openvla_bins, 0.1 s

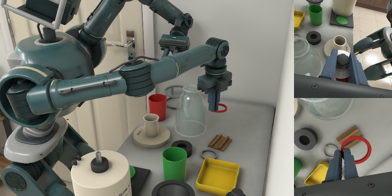R 226 30 1112, 5 89 46, 84 -28 46, 6. L 74 -129 1231, -35 85 -40, -90 -18 40, 22. Base. Camera 697, -4 -89 -46

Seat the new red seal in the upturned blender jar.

122 111 126 127 103 116 0 128 128 128 128 128 128 0 128 128 128
